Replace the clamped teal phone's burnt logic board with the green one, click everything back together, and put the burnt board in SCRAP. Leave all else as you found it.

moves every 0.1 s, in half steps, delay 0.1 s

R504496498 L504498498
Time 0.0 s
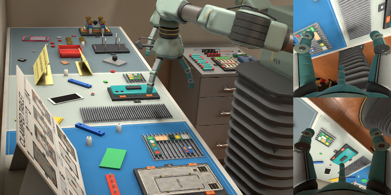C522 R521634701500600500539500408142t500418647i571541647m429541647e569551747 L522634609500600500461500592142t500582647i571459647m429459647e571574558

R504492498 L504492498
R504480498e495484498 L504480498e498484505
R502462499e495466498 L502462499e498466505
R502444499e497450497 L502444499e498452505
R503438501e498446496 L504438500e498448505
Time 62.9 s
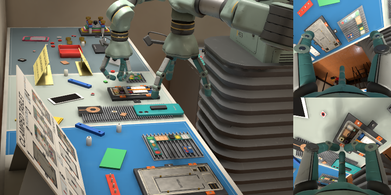C522 R483652656500600500597500524013t500485633i512507632m488507632e505581722 L526614552500600500478500598142t500582647i571459647m429459647e577557502

R501504502
R503504501
R503504501
R503504501
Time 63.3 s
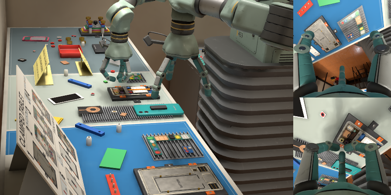C522 R483653656500600500597500524013t500485633i512507632m488507632e505582722 L526614552500600500478500598142t500582647i571459647m429459647e577557502

R503504501
R503504501
R502504499
R500504500
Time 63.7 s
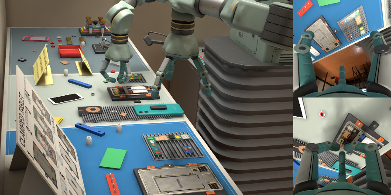C522 R483654656500600500597500524013t500485633i512507632m488507632e505582722 L526614552500600500478500598142t500582647i571459647m429459647e577557502

R501504502
R501504502
R503504501
R503504501
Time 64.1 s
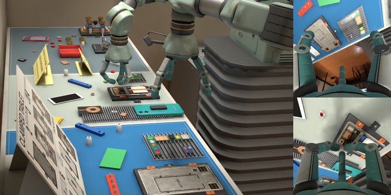C522 R483656656500600500597500524013t500485633i512507632m488507632e505583722 L526614552500600500478500598142t500582647i571459647m429459647e577557502

R503502501
R503502501
hold
R501502502
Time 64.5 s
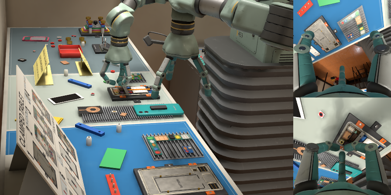C522 R483657656500600500597500524013t500485633i512507632m488507632e505584722 L526614552500600500478500598142t500582647i571459647m429459647e577557502

hold
R501502502
R503500501
R503500501
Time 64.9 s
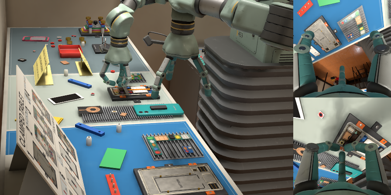C522 R483657656500600500597500524013t500485633i512507632m488507632e505584722 L526614552500600500478500598142t500582647i571459647m429459647e577557502

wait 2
R503502501
R503506501
R503506501
hold
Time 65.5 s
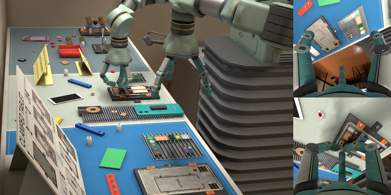C522 R483658656500600500597500524013t500485633i512507632m488507632e505585722 L526614552500600500478500598142t500582647i571459647m429459647e577557502

hold
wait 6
R501506502
R501514502
R503520501
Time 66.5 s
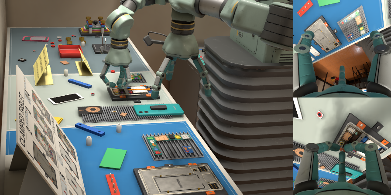C522 R483659656500600500597500524013t500485633i512507632m488507632e505585722 L526614552500600500478500598142t500582647i571459647m429459647e577557502

R503520501
R503520501
R503518501
R503512501
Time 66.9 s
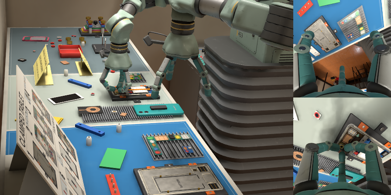C522 R483663656500600500597500524013t500485633i512507632m488507632e505588722 L526614552500600500478500598142t500582647i571459647m429459647e577557502

hold
hold
Rt500504500i497498500m503498500
Rt500505500i496498500m504498500
Rt500503500i496498500m504498500
